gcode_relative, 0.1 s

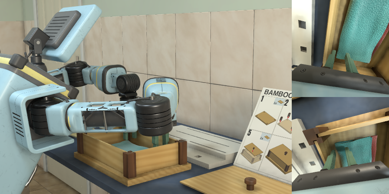R 470 -291 72, -1 -1 -100, -100 0 1, 30. L 472 -90 72, 1 -1 -100, -100 0 -1, 30. Base. Camera -398 -1456 503, 56 81 -17, 82 -57 -2

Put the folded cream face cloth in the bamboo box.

T1 G91 G1 X1.0 Y0.8 Z17.8 A0.0 B-0.2 C0.0 S33.2
T2 G91 G1 X1.0 Y1.0 Z17.3 A0.0 B-0.2 C0.0 S32.4
